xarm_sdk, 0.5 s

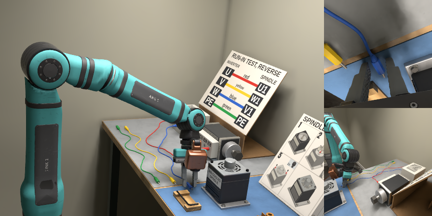R 538 -72 815, -10 -33 -94, 96 -29 0, 25. Camera -230 -1234 1538, 45 83 -31, 89 -45 8
arm.set_servo_cartesian([538.0, -71.7, 814.7, -180.0, 20.0, 73.1])
arm.set_gripper_position(195)

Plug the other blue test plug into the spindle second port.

arm.set_servo_cartesian([538.0, -71.2, 823.5, -179.9, 20.0, 73.1])
arm.set_gripper_position(2)
